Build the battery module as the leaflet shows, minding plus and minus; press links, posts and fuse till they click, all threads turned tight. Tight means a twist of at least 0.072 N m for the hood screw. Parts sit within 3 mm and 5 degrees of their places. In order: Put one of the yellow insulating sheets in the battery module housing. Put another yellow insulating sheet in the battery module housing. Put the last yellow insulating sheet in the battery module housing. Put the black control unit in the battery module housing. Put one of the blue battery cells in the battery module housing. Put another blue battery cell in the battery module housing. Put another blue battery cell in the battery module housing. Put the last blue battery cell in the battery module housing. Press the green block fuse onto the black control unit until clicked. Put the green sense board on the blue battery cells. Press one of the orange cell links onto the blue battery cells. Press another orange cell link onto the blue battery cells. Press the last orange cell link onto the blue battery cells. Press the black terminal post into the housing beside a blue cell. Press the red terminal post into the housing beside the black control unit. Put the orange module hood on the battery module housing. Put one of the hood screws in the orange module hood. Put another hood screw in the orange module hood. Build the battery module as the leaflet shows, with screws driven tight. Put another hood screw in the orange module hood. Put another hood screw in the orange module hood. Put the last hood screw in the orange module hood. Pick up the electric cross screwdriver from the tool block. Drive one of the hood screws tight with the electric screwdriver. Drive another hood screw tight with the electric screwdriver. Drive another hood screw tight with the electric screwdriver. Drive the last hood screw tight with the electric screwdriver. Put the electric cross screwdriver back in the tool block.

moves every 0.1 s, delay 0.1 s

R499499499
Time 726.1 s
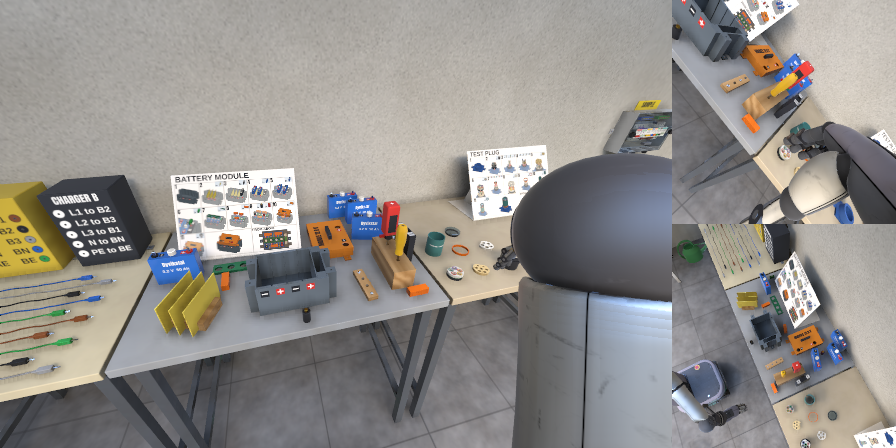C531 R590588345501600500469500595081t513490603i518589604m503590605r489590602e542520285 E482532

hold
Ri501500500r500491501
Rm501500500r500464495
Ri502500500m502500500r502446473
Rr502455456
Rr502479460
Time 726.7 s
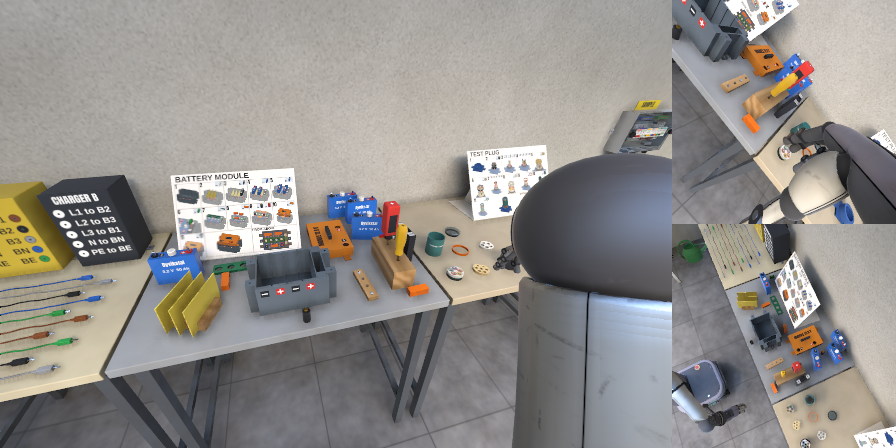C531 R590588345501600500469501595081t513490603i519589604m504590605r489555597e542520284 E482532

Rr501496477
hold
Rr500500497
R499497500
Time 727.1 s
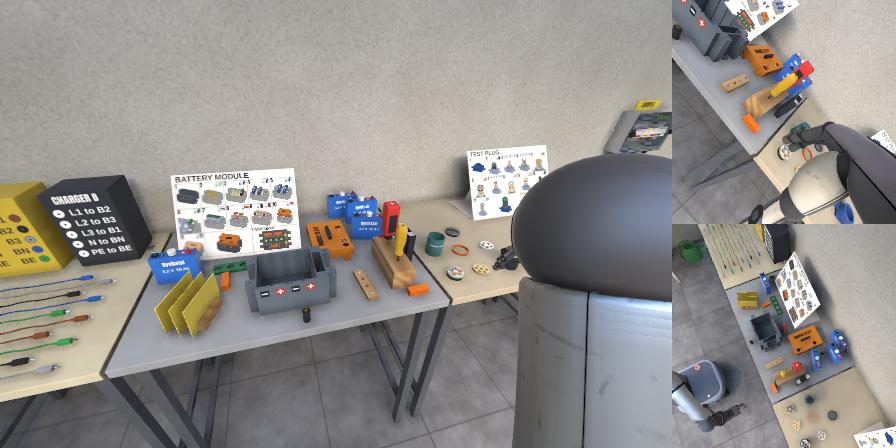C531 R590588345501600500469501595081t513489603i520589604m505590605r492534557e542520284 E482532

R499490500e500491500
R499480500e500482500
R499471499e500474499
R499468499e500472499
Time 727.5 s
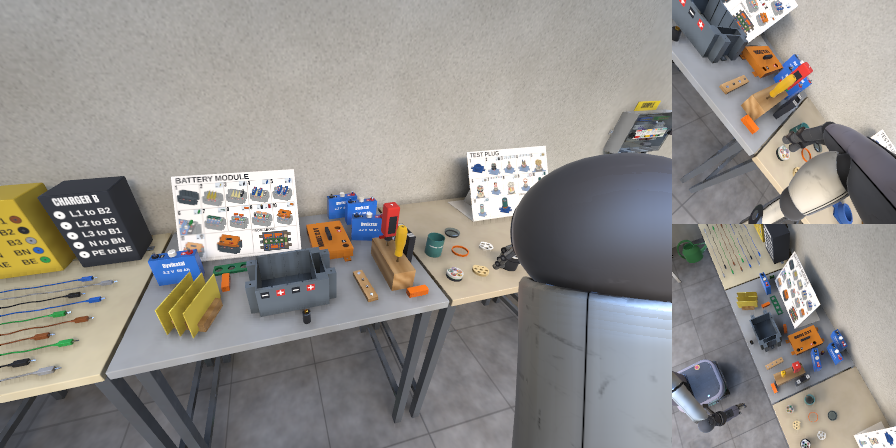C531 R590587345501600500469501595081t513489603i520589604m505590605r491534556e541520284 E482532

R499468499e500472499
R499471499e500473500
R499477499e501474501
R499486499e502481502
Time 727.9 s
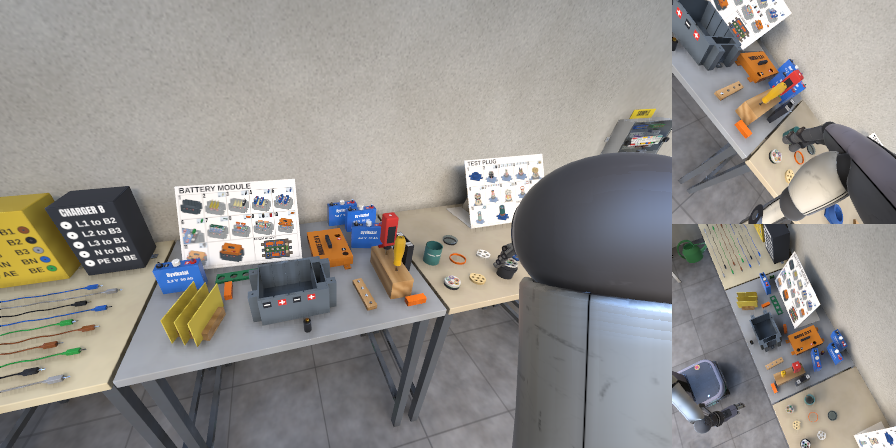C531 R590586345501600500469501595081t513489603i520589604m505590605r491534556e541519284 E482532

hold
hold
hold
R499499500
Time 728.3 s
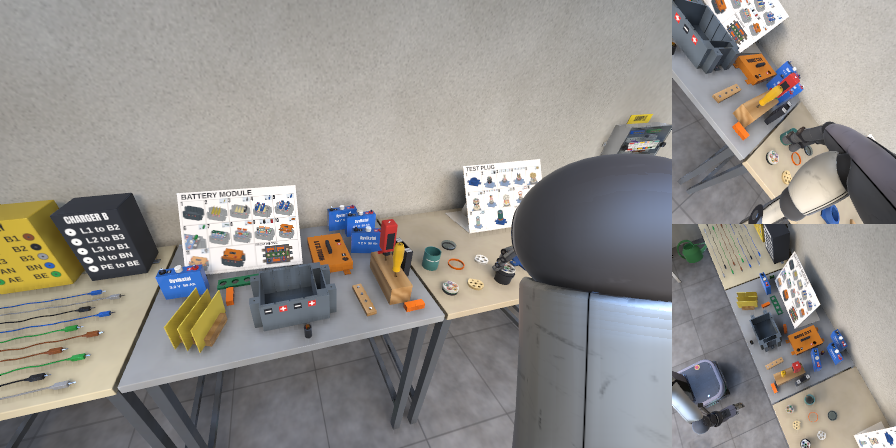C531 R590588345501600500469500595081t513489603i520589604m505590605r491534556e542520285 E482532

hold
hold
B501499501
B506494505
B514487510
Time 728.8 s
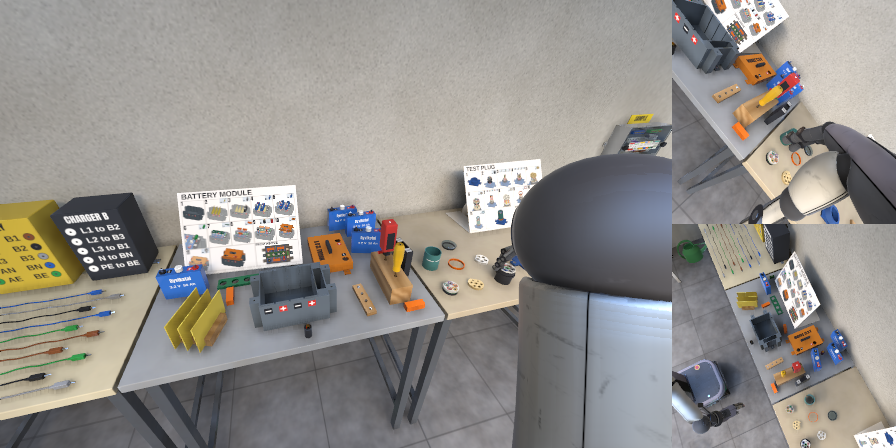C531 R590588345501600500469500595081t513489603i520589604m505590605r491534556e542520285 E482532

B523480516
B530473521
B536467526
B542462530
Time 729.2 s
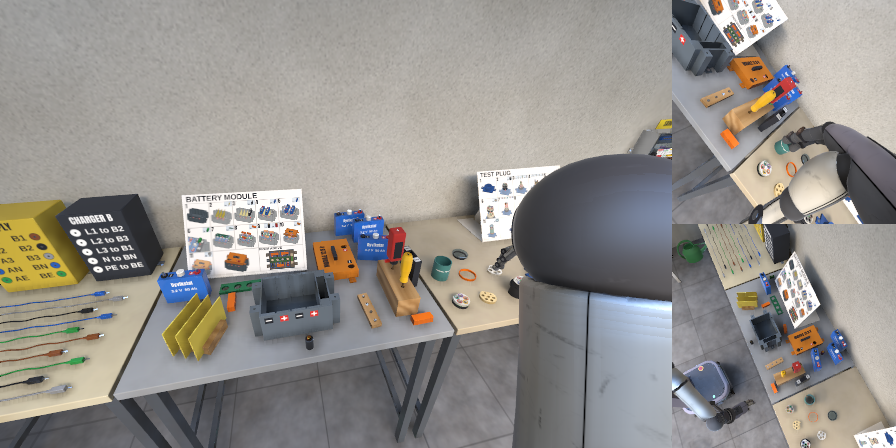C531 R590588345501600500469500595081t513489603i520589604m505590605r491534556e542520283 E482532

B547459533
B551456536
B553455538
B553454538
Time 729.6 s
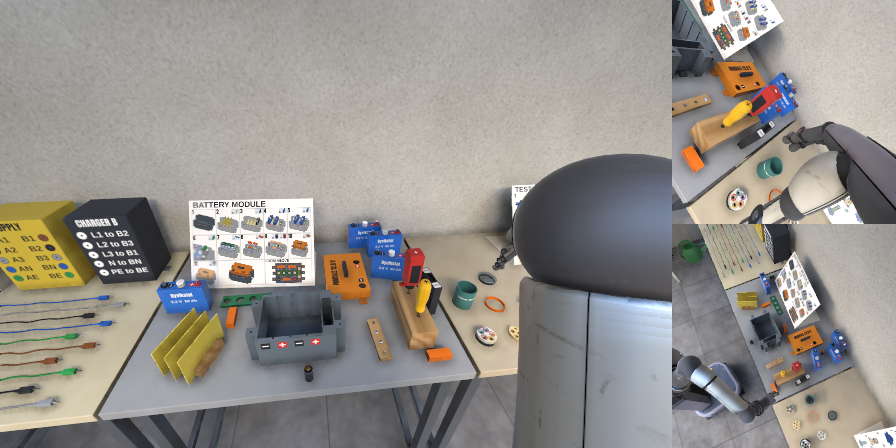C531 R590588345500600500469500595081t513489603i520589604m505590605r491534556e541520281 E482532

B552454537
B551455536
B548458535
B544462532
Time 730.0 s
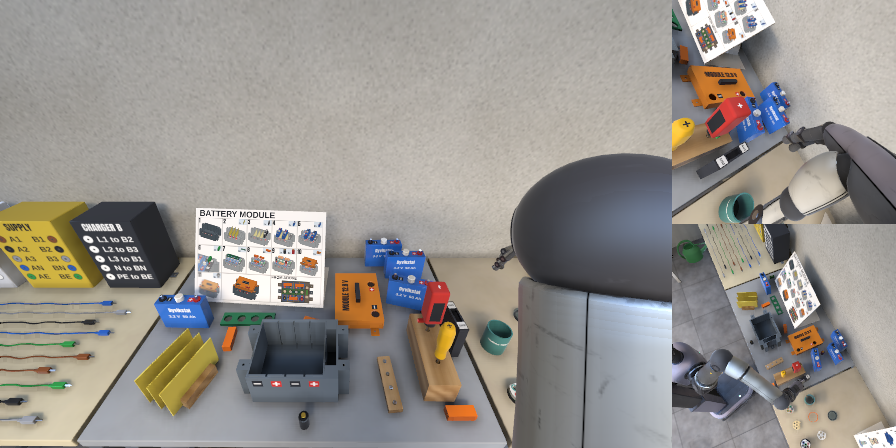C531 R590588345500600500469501595081t513489603i520589604m505590605r491534556e541520281 E482532

B538467527
B531472522
B524478518
B517485513
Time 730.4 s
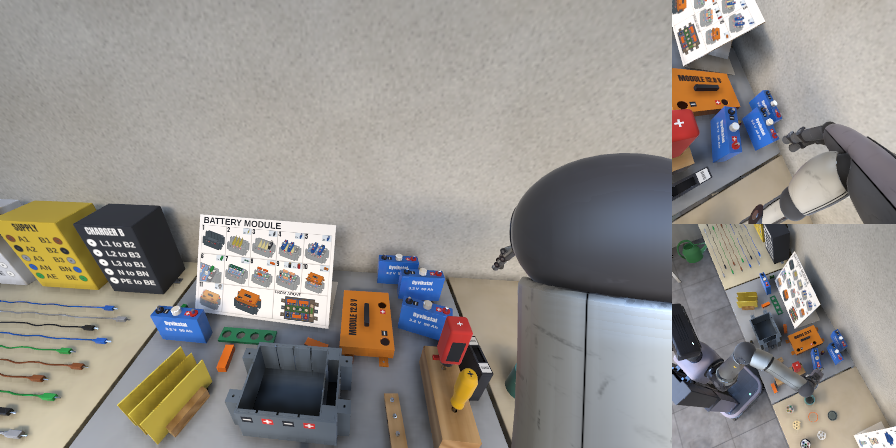C531 R590588344501600499469501595081t513489603i520589604m505590605r491534556e541520282 E482532

B509492506
hold
hold
hold
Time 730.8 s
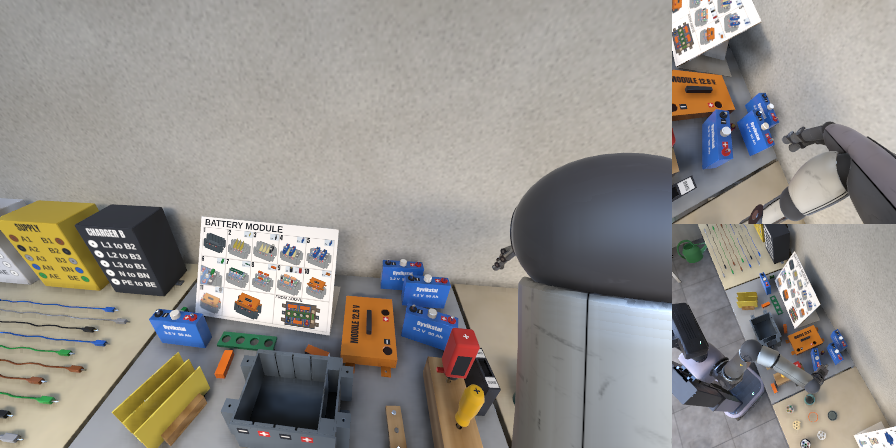C531 R590588344501600499469501595081t513489603i520589604m505590605r491534556e541520284 E482532

hold
hold
hold
hold
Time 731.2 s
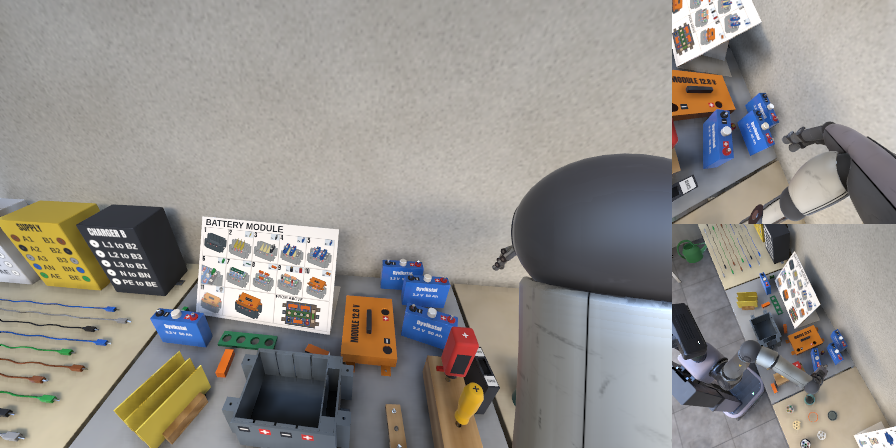C531 R590588345500600500469501595081t513489603i520589604m505590605r491534556e542520284 E482532

hold
hold
R497500501
R492501503498499501500
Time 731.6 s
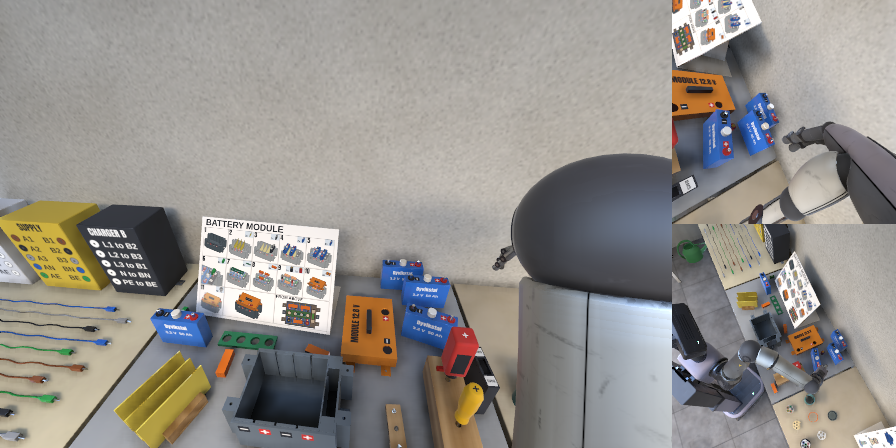C531 R590588345501600500469501595081t513489603i520589604m505590605r491534556e542520285 E482532

R485503506496497501500e499501502
R476505509494495502500e498502503
R468507512492493503500e497502503
R459509514490492503500e494503505
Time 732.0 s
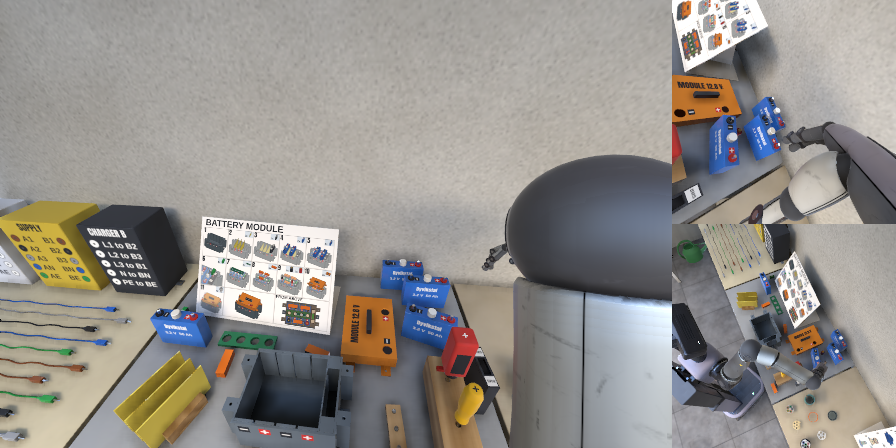C531 R585589347499600495466504594081t513489603i520589604m505590605r491534556e541520285 E482532

R451510515487491503500e492504506
R443511516486490502500e491505507
R435511515485489501500e489505507
R429512514484488499500e488506507
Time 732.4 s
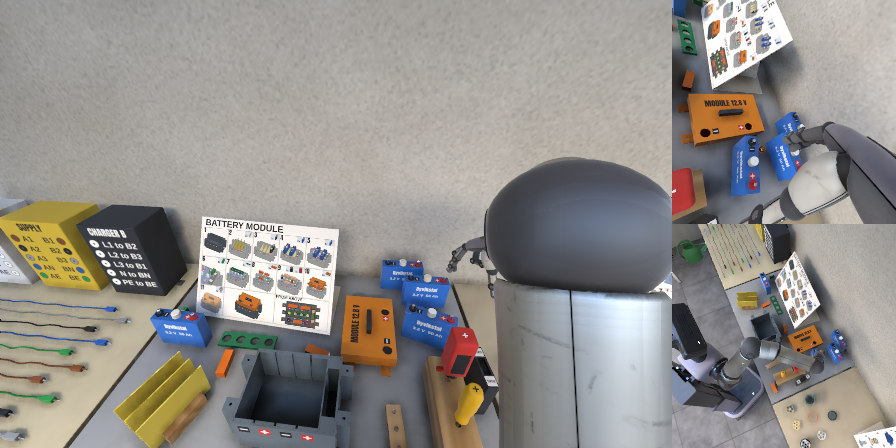C531 R569593352497598480456517588081t513489603i520589604m505590605r491534556e539521287 E482532

R424511512484487497500e487506508
R419510509484487496500e486507508
R415509505485487494500e485507508
R412508501487488492500e484508507
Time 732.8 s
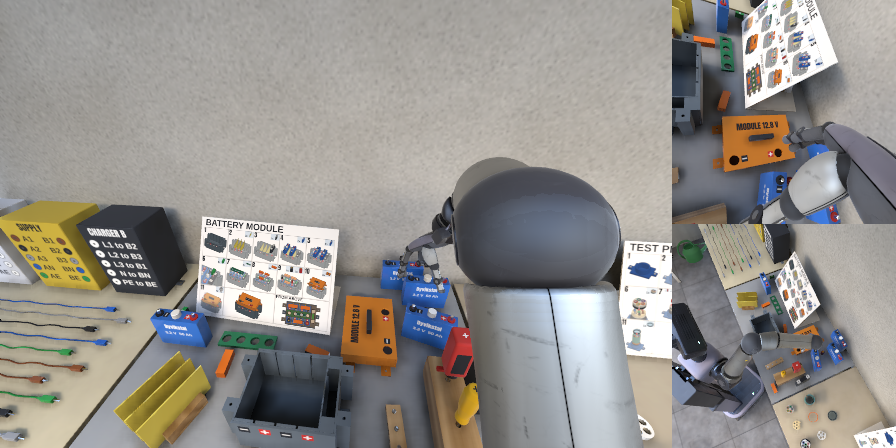C531 R544597355505592462444534576081t513489603i520589604m505590605r491534556e534523290 E482532

R410506496489488491500e484509507
R409504492491489490500e484509507
R410501487494489490500e484509507
R411498483497490491500e485509506
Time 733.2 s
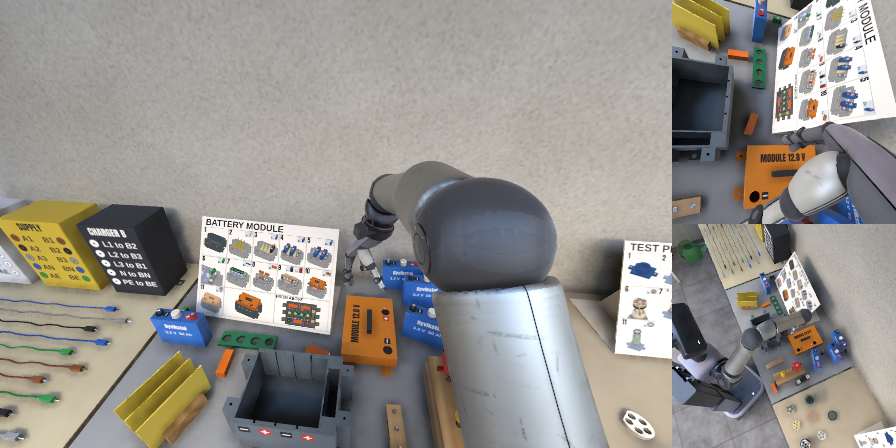C531 R514599354521585452440550562081t513489603i520589604m505590605r491534556e528526292 E482532

R413494480500491492500e485509505
R415491478503492493500e485510506
R417489478507492495500e485510506
R420490477509492498500e485512506
